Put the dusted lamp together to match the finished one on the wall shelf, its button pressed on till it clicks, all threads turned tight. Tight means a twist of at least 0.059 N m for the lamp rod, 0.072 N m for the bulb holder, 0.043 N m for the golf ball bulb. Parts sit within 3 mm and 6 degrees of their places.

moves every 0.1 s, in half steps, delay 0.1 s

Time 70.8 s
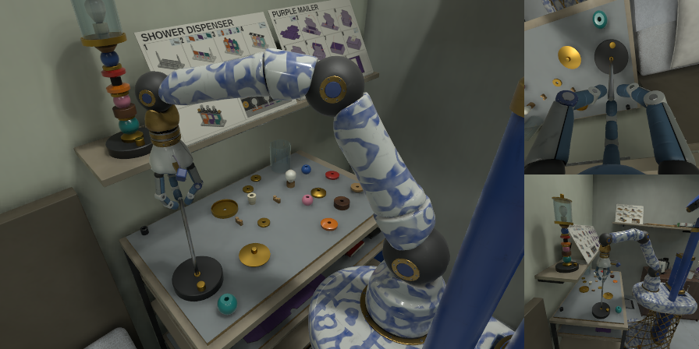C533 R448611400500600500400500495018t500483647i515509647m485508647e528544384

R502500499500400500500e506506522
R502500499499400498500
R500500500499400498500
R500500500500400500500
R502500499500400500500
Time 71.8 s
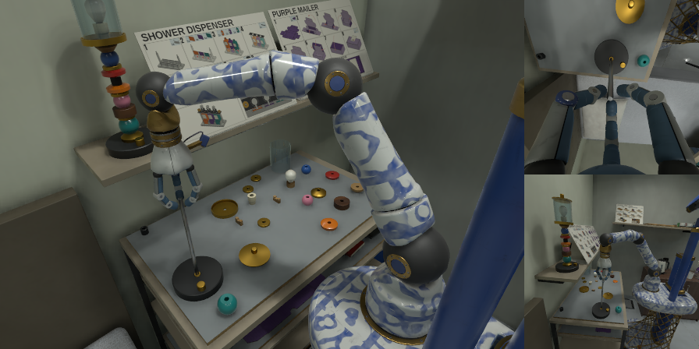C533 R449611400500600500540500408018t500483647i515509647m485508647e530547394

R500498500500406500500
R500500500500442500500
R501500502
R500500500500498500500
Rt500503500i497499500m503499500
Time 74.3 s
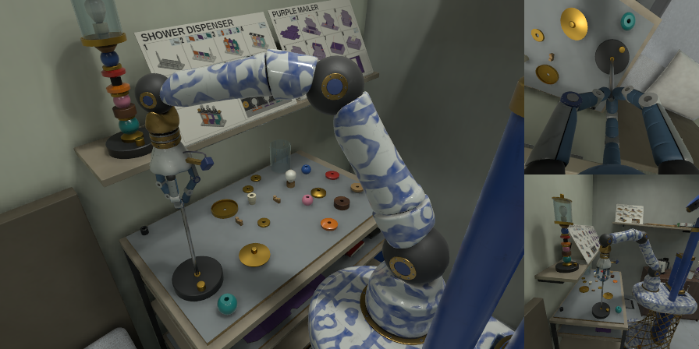C533 R448612400500600501415500447003t500489645i508505645m493505645e529545387

R500496500500600500500
R502496499500600500500
R502496499500600500500
R502494499500600500500m524484480
R502494499501600502500
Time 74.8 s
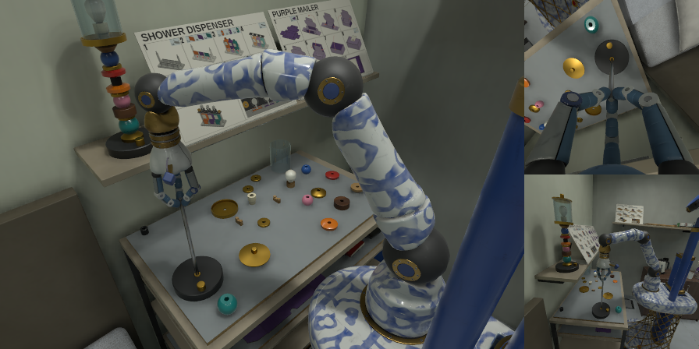C533 R448612401501600500408501539003t500489645i508505645m493505645e527544383

R502496499501600502500
R503496501500600500500
R500496500500600500500
R502496499501600502500
R502494499501602502500
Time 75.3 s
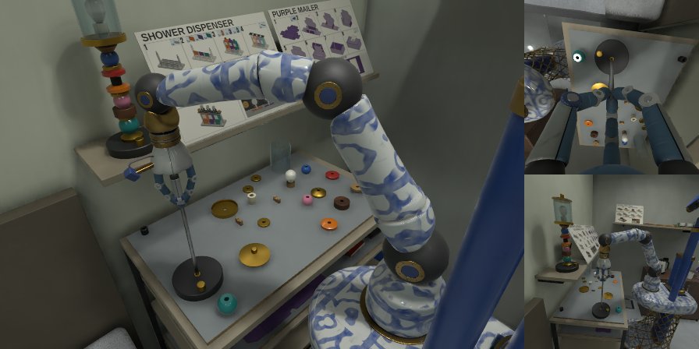C533 R448612401501600500479500598003t500489645i508505645m493505645e526544379

R502494499500600500500
R502496499500600500500
R502496499501600502500i475484479m523483480
R502496499501600502500
R502496499500600500500e501500495
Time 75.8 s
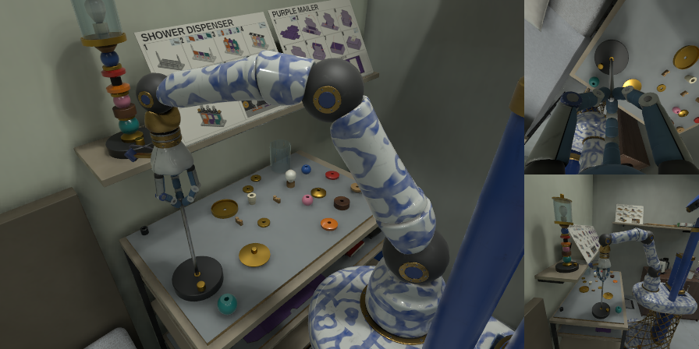C533 R449612401500600500569500572003t500489645i508505645m492505645e526543375

R502496499500600500500
R502496499500602500500
R502494499500594500500
R500494500500556500500
R502496499500520500500
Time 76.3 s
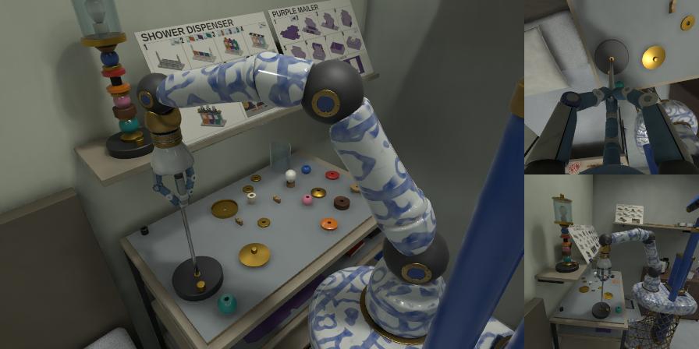C533 R449612400500600499600500491003t500489645i508505645m492505645e525543373

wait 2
Rt500517490i480488485m518487486
Rt500506497i493496496m507495496
Rt500499500i501500500m499500500
Rt500499500i501501500m499501500
Rt500499499i501501499m499501499
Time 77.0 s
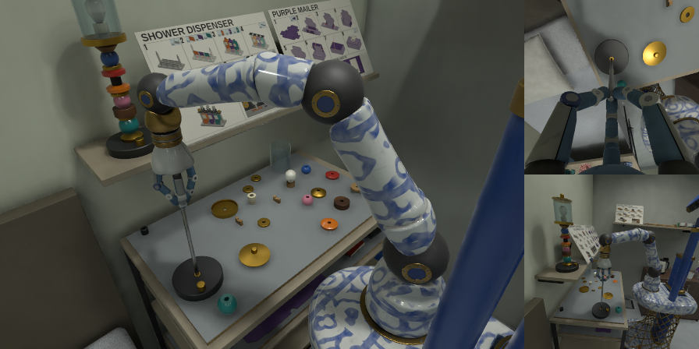C533 R449612400500600499599500487006t500488646i510505646m492505646e525543373

R500498500t500499499i501501499m498501499
Rt500498500i502501500
Rt500499500
R500500500500492500500m498501501
R500500500500456500500t500499501i502501501m497502502
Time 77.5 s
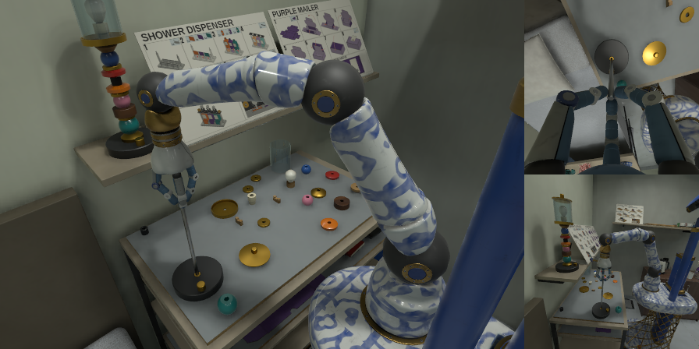C533 R449612400500600499599500488012t500485645i512507645m489507645e525543373

R501500502500416500500t500498501i502502501m497502502
R501500502500400500500i502502501m497501501
R500498500500396500500
R500498500500396500500t500499500
R501500502500396500500i501500500
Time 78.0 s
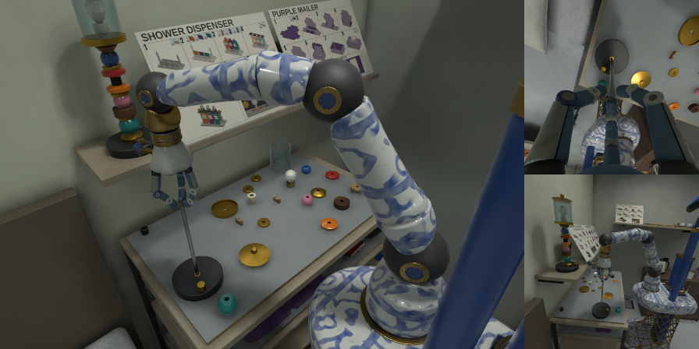C533 R449611400500600499576500565017t500483646i514509646m485508646e526543375

R499500503500398500500
R498500501500398500500
R499500498500396500500
R500500500500396500500
R500498500500398500500
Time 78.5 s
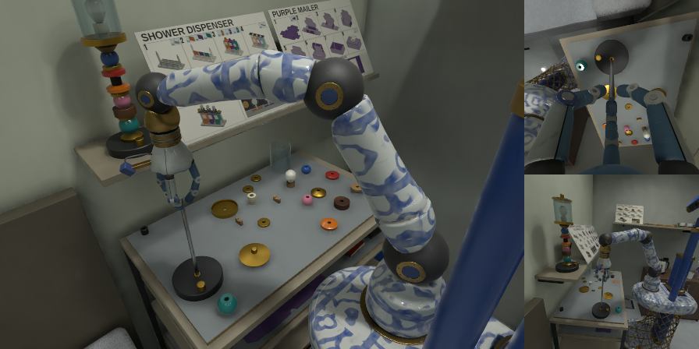C533 R449612400500600500487500599018t500483646i515509646m485508647e526543378

R500498500500398500500
R500500500500396500500
R500500500500396500500
R499500498500398500500
R500500500502398499500e504506521
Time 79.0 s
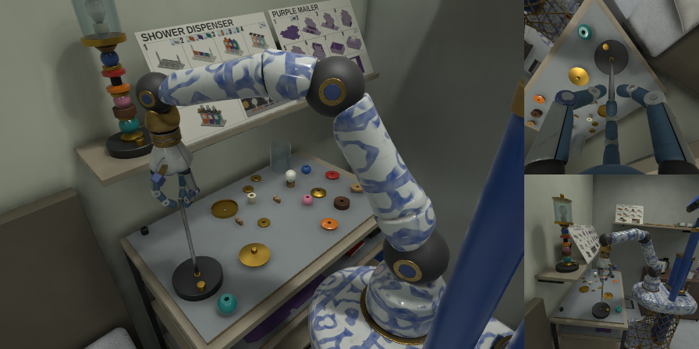C533 R448611400500600500410500543018t500483646i515509646m485508647e528544382

R500500500501396497500
R500500500499396498500
R501500497500398500500
R502498499500398500500
R500498500500396500500
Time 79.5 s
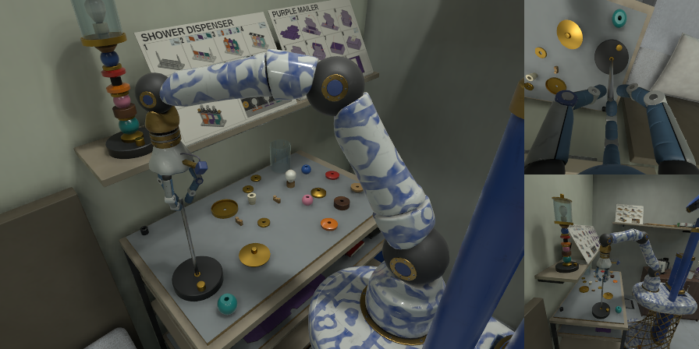C533 R448612400500600501414500448018t500483646i515509646m485508647e529545386

R500500500500396500500
R502500499500398500500
R503500501502404499500
R500500500502440499500
hold
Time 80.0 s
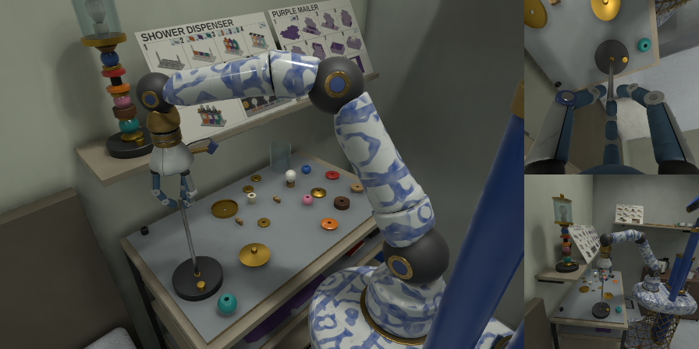C533 R449612400500600501490501400018t500483646i515509646m485508647e530546391

R500500500500498500500
Rt500502500i498499500m502499500
Rt500504500i496498500m504498500
Rt500504500m504498500
Rt500504500i496498500m505498500
Rt500505500i496498500m504498500
